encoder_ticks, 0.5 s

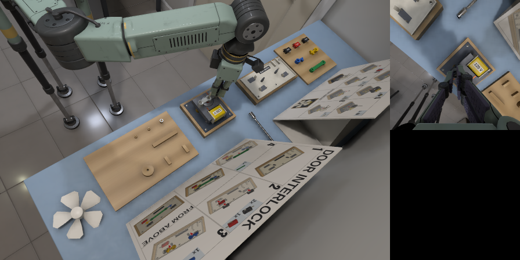R joints -7 105 -84 67 -79 102 18, 687 406 89, 0 0 -100, 84 -54 1, 6. Torso joints 592. Camera 979 96 642, -32 31 -90, 42 89 16
1972,3241,1096,2812,1151,3204,2257,6,592

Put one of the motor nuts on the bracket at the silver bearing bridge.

1971,3253,1076,2807,1170,3193,2843,0,591
